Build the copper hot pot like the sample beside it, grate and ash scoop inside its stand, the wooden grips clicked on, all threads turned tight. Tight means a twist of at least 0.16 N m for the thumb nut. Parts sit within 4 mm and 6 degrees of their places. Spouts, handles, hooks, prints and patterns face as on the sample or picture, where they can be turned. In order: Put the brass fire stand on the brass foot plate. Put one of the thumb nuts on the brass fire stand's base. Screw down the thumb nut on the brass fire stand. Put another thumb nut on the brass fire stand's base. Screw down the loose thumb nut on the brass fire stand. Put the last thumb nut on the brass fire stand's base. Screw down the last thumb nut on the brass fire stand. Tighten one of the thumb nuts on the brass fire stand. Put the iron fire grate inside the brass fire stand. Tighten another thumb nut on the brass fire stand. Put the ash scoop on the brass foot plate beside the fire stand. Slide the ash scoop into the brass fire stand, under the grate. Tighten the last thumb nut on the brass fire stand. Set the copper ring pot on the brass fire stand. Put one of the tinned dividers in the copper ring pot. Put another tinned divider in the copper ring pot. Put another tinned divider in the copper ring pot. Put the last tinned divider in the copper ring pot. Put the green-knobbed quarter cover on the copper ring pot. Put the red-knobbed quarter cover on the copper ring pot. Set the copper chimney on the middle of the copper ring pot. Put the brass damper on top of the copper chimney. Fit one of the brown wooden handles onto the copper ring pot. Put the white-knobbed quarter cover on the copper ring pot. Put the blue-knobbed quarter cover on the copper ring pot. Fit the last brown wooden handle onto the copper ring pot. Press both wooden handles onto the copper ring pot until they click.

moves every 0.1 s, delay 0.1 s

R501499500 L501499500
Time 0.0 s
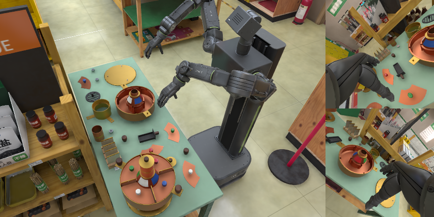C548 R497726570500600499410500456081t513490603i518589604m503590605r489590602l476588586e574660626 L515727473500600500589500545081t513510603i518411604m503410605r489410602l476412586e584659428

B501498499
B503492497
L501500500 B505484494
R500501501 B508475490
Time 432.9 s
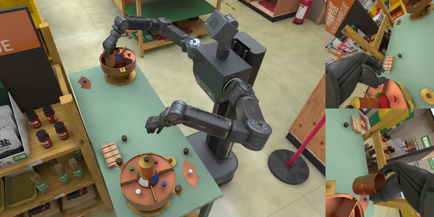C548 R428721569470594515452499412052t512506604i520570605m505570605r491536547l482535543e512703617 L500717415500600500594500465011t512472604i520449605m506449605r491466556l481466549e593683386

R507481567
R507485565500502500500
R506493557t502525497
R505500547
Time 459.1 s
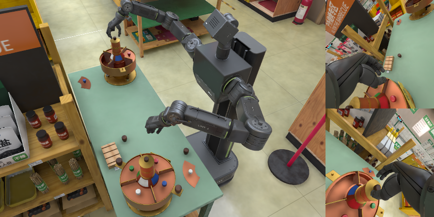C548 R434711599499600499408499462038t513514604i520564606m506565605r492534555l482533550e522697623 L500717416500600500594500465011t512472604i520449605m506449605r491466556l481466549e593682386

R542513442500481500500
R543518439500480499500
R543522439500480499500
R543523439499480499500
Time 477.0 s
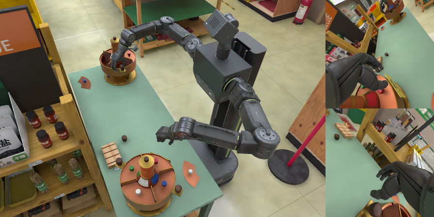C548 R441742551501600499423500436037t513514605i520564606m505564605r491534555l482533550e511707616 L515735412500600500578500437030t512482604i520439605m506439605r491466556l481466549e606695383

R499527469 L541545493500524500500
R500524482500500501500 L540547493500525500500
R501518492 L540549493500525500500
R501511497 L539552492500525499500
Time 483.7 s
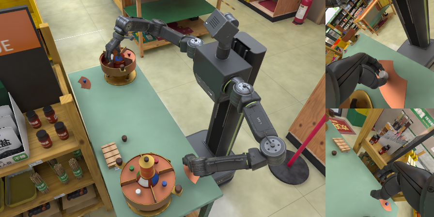C548 R440710540500600500423500436037t513514605i520564606m505564605r491534555l482533550e501701607 L545776405500600500525500403014t512475604i520447605m505450605r492464547l482465543e616706384

R501475501e501478497 Le498498499
R501485501
hold
hold
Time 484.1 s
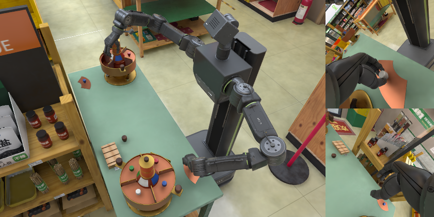C548 R440703540500600500423500436037t513514605i520564606m505564605r491534555l482533550e501693606 L545776405500600500525500403014t512475604i520447605m505450605r492464547l482465543e616706384

hold
R501499501
hold
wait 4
B500498500
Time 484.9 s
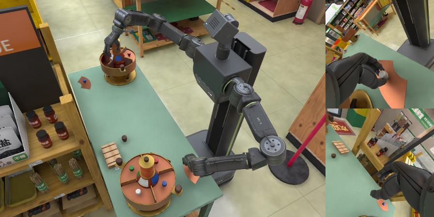C548 R440702540500600500423500436037t513514605i520564606m505564605r491534555l482533550e501693606 L545776405500600500525500403014t512475604i520447605m505450605r492464547l482465543e616705384

B500493500
R501500502 B500485500
B500477500
B500469500
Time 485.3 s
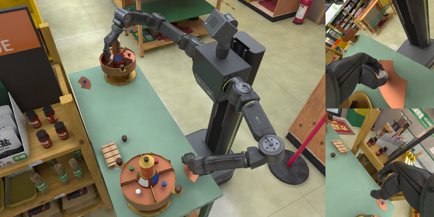C548 R439702543500600500423500436037t513514605i520564606m505564605r491534555l482533550e500693609 L543776408500600501525501403014t512475604i520447605m505450605r492464547l482465543e615705386

B500461499
L500499502 B500454499
B500448499
B500443500
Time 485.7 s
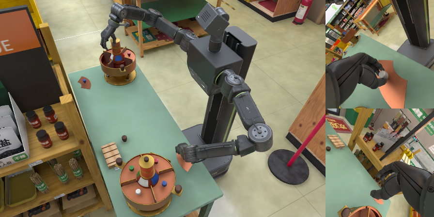C548 R432702559500600500423500436037t513514605i520564606m505564605r491534555l482533550e493693623 L536776424500600500525500403014t512475604i520447605m505450605r492464547l482465543e608705400

B500438500
B500434500
B500430499
B500428499
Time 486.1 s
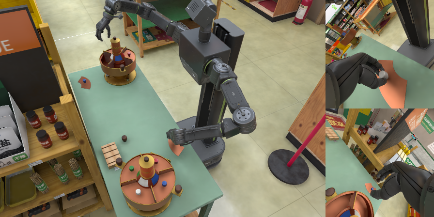C548 R419702586500600500423500436037t513514605i520564606m505564605r491534555l482533550e480693652 L523776451500600500525500403014t512475604i520447605m505450605r492464547l482465543e594705429

B499426499
B499426499
B500426499
B500427499
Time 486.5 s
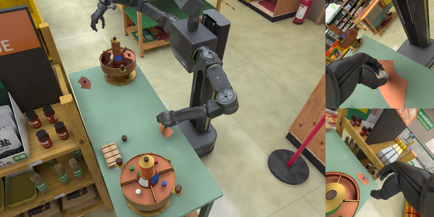C548 R407703611500600500423500437037t513514605i520564606m505564605r491534555l482533550e470693673 L511776475500600500524500403014t512475604i520447605m505450605r492464547l482465543e584705450

Lt501490498i499507498m501503499 B500429500
B500432500
B500436500
B500441499
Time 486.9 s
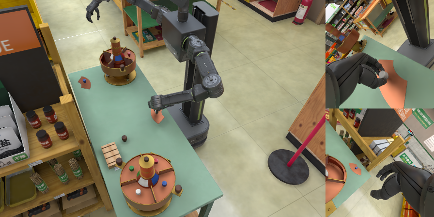C548 R395703638500600499423500437037t513514605i520564606m505564605r491534555l482533550e458693700 L498776502500600500524500403014t512475605i520447605m506450605r492464547l482465543e571705476

B500447499
B500453499
B500459500
B500466500
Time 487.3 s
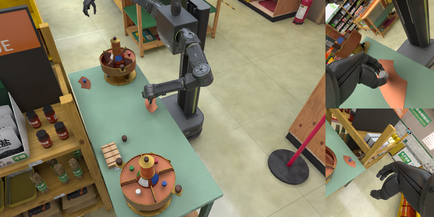C548 R386703657500600499423500437037t513514605i520564606m505564605r491534555l482533550e448693720 L489776521500600500524500403014t512475605i520447605m506450605r492464547l482465543e561705496

B500474500
B500483500
B500491500
hold
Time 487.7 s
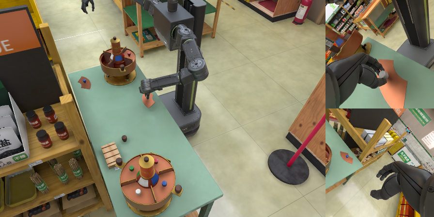C548 R381703666500600499423500437037t513514605i520564606m505564605r491534555l482533550e443693731 L485776530500600500524500403014t512475605i520447605m506450605r492464547l482465543e556705507

hold
Lt502490497
hold
hold
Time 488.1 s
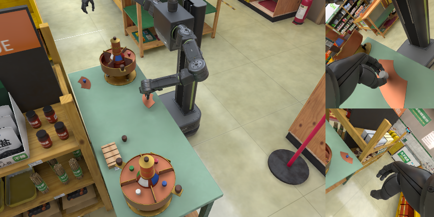C548 R382702666500600500423500437037t513514605i520564606m505564605r491534555l482533550e443693731 L485776530500600500524500403014t512475605i520447605m506450605r492464547l482465543e556705507

L500492501
L498484501
L492470501
L484459502
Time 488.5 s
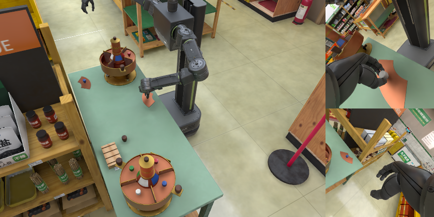C548 R382703666500600500423500437037t513514605i520564606m505564605r491534555l482533550e443693731 L485774530500600500524500403014t512475604i520447605m506450605r492464547l482465543e557705507

L472451505500499500500
L462448507
L453449510500498500500
L448452513e452480498
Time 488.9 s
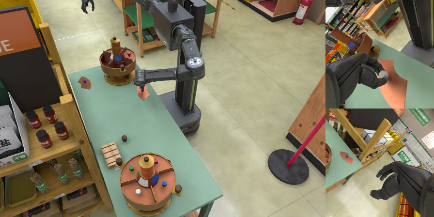C548 R382702666500600500423500437037t513514605i520564606m505564605r491534555l482533550e443693731 L475759531500600500525500403014t512475604i520447605m506450605r492464547l482465543e552702507

L445455517e447478501
L443458520500498500500e443476505
L443461524
L444463528500498501500
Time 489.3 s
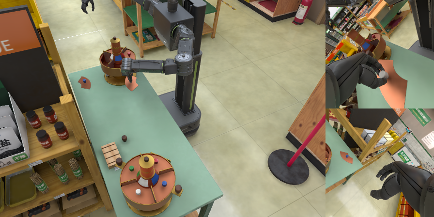C548 R382703666500600500423500437037t513514605i520564606m505564605r491534555l482533550e443693731 L457745537501600500527500404014t512475604i520447605m506450605r492464547l482465543e536696507

L445465532500498501500
L447466536500498501500
L449468540500498501500e447481523
L451470545500498501500e449482526
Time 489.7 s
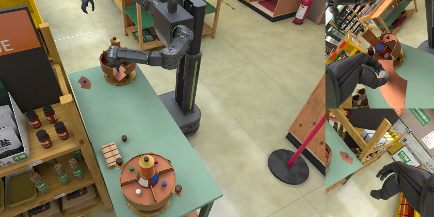C548 R382703666500600500423500437037t513514605i520564606m505564605r491534555l482533550e443693731 L440733547501600500529500404014t512475604i520447605m506450605r492464547l482465543e518690512

L454473549500497501500e451482529
L457476553e452485532
L460481557500497501500e455487534
L463485560e457489537
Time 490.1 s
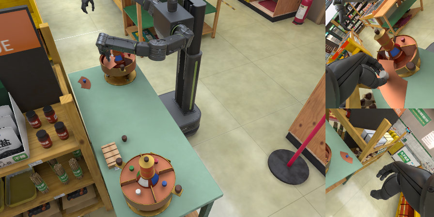C548 R382703666500600500423500437037t513514605i520564606m505564605r491534555l482533550e443693731 L424725563501600500531500405014t512475604i520447605m506450605r492464547l482465543e503684521

L468494563500498501500e460493537
L472503564500498501500e463498537
L478518560500498501500e468505532
L483531552e473511527
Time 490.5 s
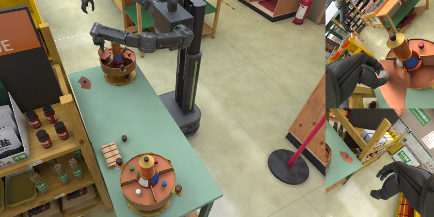C548 R382703666500600499423500437037t513514605i520564606m505564605r491534555l482533550e443693731 L413724586501600499533499406014t512475604i520447605m506450605r492464547l482465543e487681535

L489539537e480516518
L494541523501499501500e486517511
L498535511e492517504
L501526505
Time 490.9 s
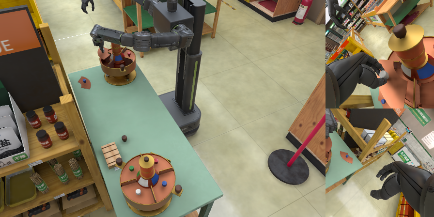C548 R381703666500600499423500437037t513514605i520564606m505564605r491534555l482533550e443693731 L410735595500600500534500406014t512475604i520447605m506450605r492464547l482465543e482684540

L502515502
Lt503490498
hold
hold
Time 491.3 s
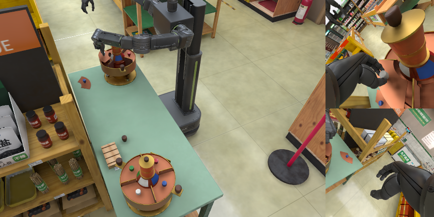C548 R382703666500600499423500437037t513514605i520564606m505564605r491534555l482533550e443693731 L410741596500600500534500406014t513475605i520447605m506450605r492464547l482465543e481687540

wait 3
L502498499
L502498498
hold
Lt501490497m499502499
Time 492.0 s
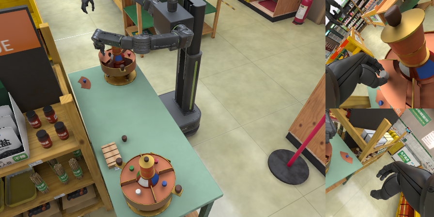C548 R382703666500600499423500437037t513514605i520564606m505564605r491534555l482533550e443693731 L410740596500600500534500406014t513475605i520447605m506450605r492464547l482465543e481687540

hold
hold
L502500499500500499500
L501503499501499497500
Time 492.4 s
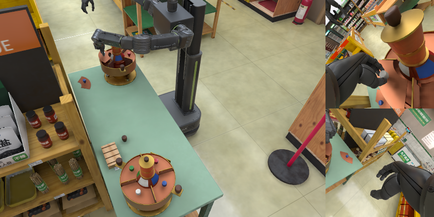C548 R382703666500600499423500437037t513514605i520564606m505564605r491534555l482533550e443693731 L410740596500600500534500406014t513475605i520447605m505450605r492464547l482465543e481687540

L500505499502499495500
L499506500503499493500
L499507500503499493500
L499506500503499493500
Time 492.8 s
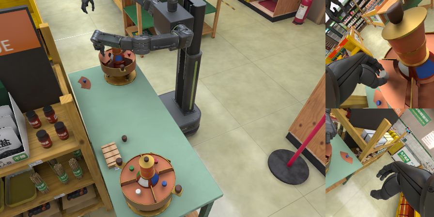C548 R382703666500600499423500437037t513514605i520564606m505564605r491534555l482533550e443693731 L410742596505600502535500406014t513475605i520447605m505450605r492464547l482465543e480689541

L500506499502499493500
L502506500502500494500
L504506500502500494500t500491497e494514505
L505505501502500495500
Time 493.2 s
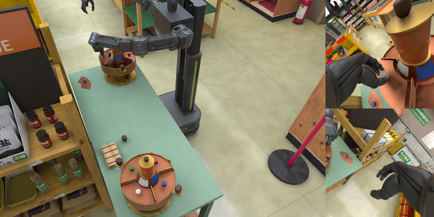C548 R382703666500600499423500437037t513514605i520564606m505564605r491534555l482533550e443693731 L409745596513599505536500407014t513475605i520447605m505451605r492464547l482465543e478693543

L505506500502500495500
L504505500
L503507500501500498500
L502507500
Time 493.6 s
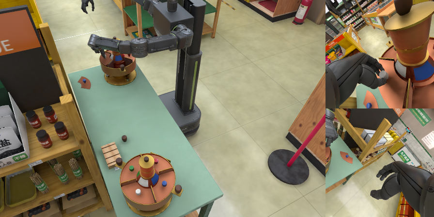C548 R382703666500600499423500437037t513514605i520564606m505564605r491534555l482533550e443693731 L410746596518598507536500407014t511475604i520447605m505450605r492464547l482465543e477696544

L502507500
L501505500
L501503499499500502500
L502503499498500505500
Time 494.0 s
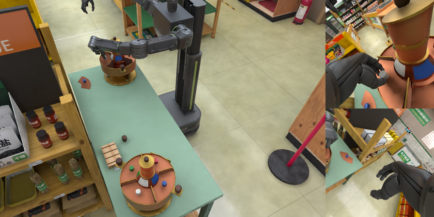C548 R382703666500600499423500437037t513514605i520564606m505564605r491534555l482533550e443693731 L410749596519598507536500407014t512475604i520447605m505450605r492464547l482465543e477698544

L504504500496500509500
L506505501496500512500
L506504500496500512500
L501499499500500500500
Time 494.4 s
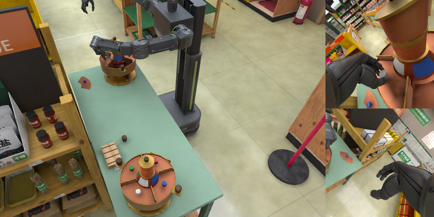C548 R382703666500600499423500437037t513514605i520564606m505564605r491534555l482533550e443693731 L411750597511599504536499407013t513474604i520447605m505451604r492464547l482465543e479696541

L499499499502500495500
hold
hold
hold
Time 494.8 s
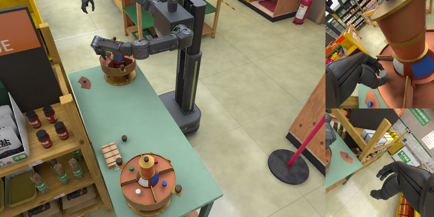C548 R382703666500600499423500437037t513514605i520564606m505564605r491534555l482533550e443693731 L411750597511599504536500407013t513474604i520446605m505451604r492464547l482465543e479697541

hold
L501497499
L501495499
L501492499
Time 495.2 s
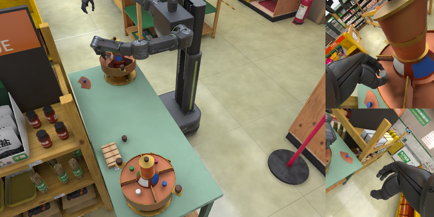C548 R382703666500600499423500437037t513514605i520564606m505564605r491534555l482533550e443693731 L411750596512599504536500407013t513474604i520446605m505451604r492464547l482465543e478697541

L502489499
L502489500
L502491500
hold
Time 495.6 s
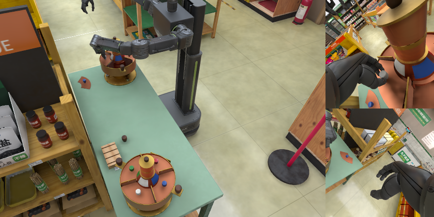C548 R381703666500600499423500437037t513514605i520564606m505564605r491534555l482533550e443693731 L411748596512599504536500407013t512474604i520447605m505450605r492464547l482465543e479696541

hold
hold
hold
L501498499501499498500
L501498499504496495500
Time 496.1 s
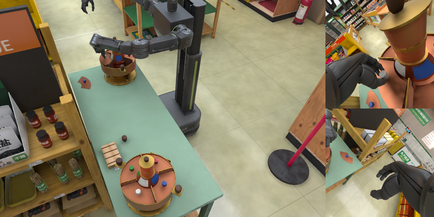C548 R382703666500600499423500437037t513514605i520564606m505564605r491534555l482533550e443693731 L411747596512599504536500407013t512474604i520447605m505450605r492464547l482465543e479695541

L501499499506494492500
L500500499507493491500
L500501498506494492500
L501503499504496495500
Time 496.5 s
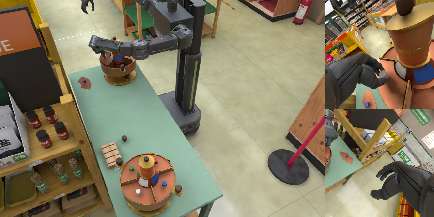C548 R382703666500600499423500437037t513514605i520564606m505564605r491534555l482533550e443693731 L411746596520597511542502409013t512474604i520447605m505450605r492464547l482465543e478697542

L502505499
L502506500
L501506499
L500504499500500501500
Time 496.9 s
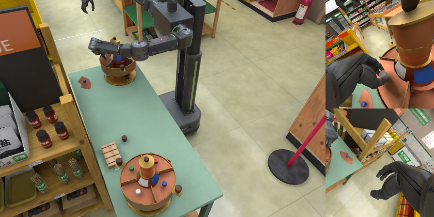C548 R382703666500600499423500437037t513514605i520564606m505564605r491534555l482533550e443693731 L411748596523596514544503410013t511474604i520447605m505450605r492464547l482465543e478699542

L501503499499500504500e502498498
L503503500497500508500e504494494
L506504501495500511500
L507504501495500512500
